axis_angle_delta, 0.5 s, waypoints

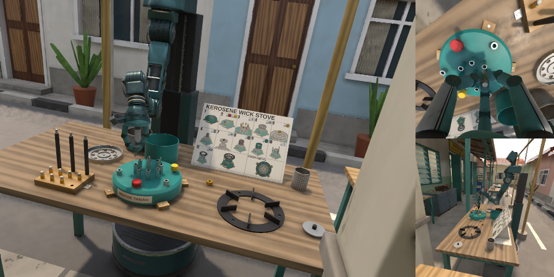R 467 120 165, 1 0 -100, -78 -62 0, 5, tips 0 -10 151, 10 6 152, -9 5 152. Base. Camera 1279 621 595, -89 -26 -36, -32 94 12

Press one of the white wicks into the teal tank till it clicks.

position: -0.1 0.1 -1.4; rotation: 0.71 0.70 -0.02 0.3; gripper: 5.8; thumb: 0.0 3.9 -3.5; index: -4.6 -2.6 -6.1; middle: 4.6 -2.6 -6.1
base: 0.0 0.0 0.0
